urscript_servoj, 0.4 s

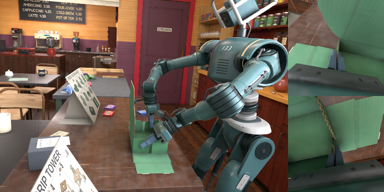R joints 72 27 -96 96 78 -80 71, 406 -82 43, -11 -1 -99, 0 -100 1, 2. L joints 68 38 -116 114 -2 -73 111, 476 143 44, 81 0 -59, 0 -100 0, 2. Torso joints 437. Base. Camera 600 986 462, -13 -96 -24, -99 12 6
servoj([1.2508, 0.4681, -1.6823, 1.6718, 1.3540, -1.3970, 1.2361]) # right
rq_move(249) # right
servoj([1.1902, 0.6653, -2.0216, 1.9817, -0.0365, -1.2797, 1.9322]) # left
rq_move(250) # left
set_torso([0.437])
set_base([0.000, 0.000, 0.0000])

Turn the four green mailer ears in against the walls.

servoj([1.3220, 0.5279, -1.6313, 1.7578, 1.3981, -1.4695, 1.2452]) # right
rq_move(214) # right
servoj([1.1776, 0.6549, -2.0287, 1.9555, -0.0444, -1.2696, 1.9384]) # left
rq_move(254) # left
set_torso([0.436])
